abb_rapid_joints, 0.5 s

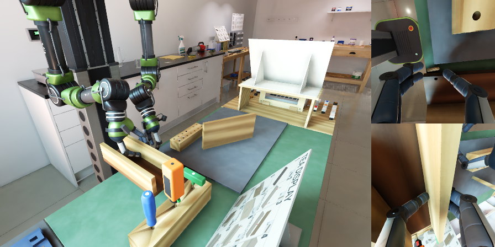R joints -5 -13 120 -18 -95 -80, 434 -175 116, 28 39 -88, 0 92 40, 13, tips 0 -16 145, 12 13 147, -12 15 147. L joints -50 -8 103 -26 -64 -136, 358 -47 37, 0 0 -100, 98 -20 0, 38, tips 0 28 145, 12 -27 147, -12 -27 147. Torso joints 727. Base. Camera 932 -538 534, -55 70 -46, 79 61 -1
T_ROB_R: MoveAbsJ [-4.9,-13.0,120.4,-18.2,-95.3,-80.0], vmax, fine, tool0;
T_ROB_R: g_MoveTo 12.7;
T_ROB_R: Set_thumb [0.0,-15.5,145.1];
T_ROB_R: Set_index [11.5,13.5,146.7];
T_ROB_R: Set_middle [-11.5,15.0,147.0];
T_ROB_L: MoveAbsJ [-50.5,-8.3,102.8,-26.4,-63.9,-136.0], vmax, fine, tool0;
T_ROB_L: g_MoveTo 38.2;
T_ROB_L: Set_thumb [0.0,28.2,145.4];
T_ROB_L: Set_index [11.5,-27.0,146.5];
T_ROB_L: Set_middle [-11.5,-27.0,146.7];
Set_torso [726.6];
Set_base [0.0,0.0,0.0];

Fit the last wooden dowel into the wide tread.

T_ROB_R: MoveAbsJ [-4.9,-13.0,120.4,-18.1,-95.3,-80.0], vmax, fine, tool0;
T_ROB_R: g_MoveTo 0.0;
T_ROB_R: Set_thumb [0.0,-10.3,143.5];
T_ROB_R: Set_index [11.5,8.8,144.7];
T_ROB_R: Set_middle [-11.5,9.2,144.9];
T_ROB_L: MoveAbsJ [-50.9,-7.9,98.8,-28.0,-61.1,-132.7], vmax, fine, tool0;
T_ROB_L: g_MoveTo 38.0;
T_ROB_L: Set_thumb [0.0,28.3,145.4];
T_ROB_L: Set_index [11.5,-27.1,146.4];
T_ROB_L: Set_middle [-11.5,-27.2,146.6];
